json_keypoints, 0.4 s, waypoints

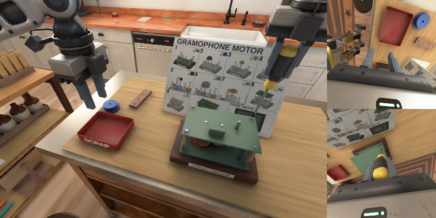R 513 -124 291, 0 0 -100, -13 -99 0, 29. L 360 284 223, 0 0 -100, 100 2 0, 38. Base. Head 18 41. Camera 120 26 455, 72 24 -66, 31 -95 0
{"right": {"points": [512.8, -123.5, 411.4, 515.8, -99.3, 291.4, 509.3, -147.7, 291.4]}, "left": {"points": [360.0, 284.7, 343.1, 389.5, 284.7, 223.2, 331.1, 283.6, 223.0]}, "base": [0.0, 0.0, 0.000], "head": [0.318, 0.715]}

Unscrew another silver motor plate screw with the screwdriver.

{"right": {"points": [510.7, -125.1, 412.1, 528.7, -116.1, 292.3, 494.0, -133.6, 292.0]}, "left": {"points": [360.1, 284.6, 343.2, 389.6, 284.6, 223.3, 331.2, 283.5, 223.1]}}
